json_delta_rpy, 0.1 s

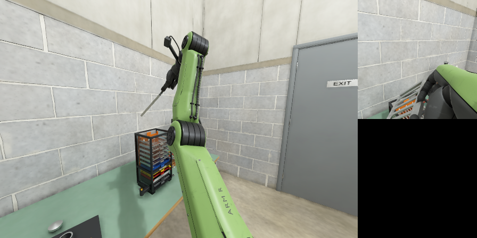R 533 -421 1372, 55 23 -80, 66 -71 25, 15, tips 18 24 108, 18 64 109, 7 43 66, -10 38 59. Base. Head -47 8. Camera 113 -68 1319, 67 -73 -14, -74 -68 0

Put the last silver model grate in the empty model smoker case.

{"arm": {"position": {"x": 5.0, "y": -6.6, "z": -8.5}, "rotation": {"roll": 1.0, "pitch": 0.5, "yaw": -1.6}, "grip": 0.00}}
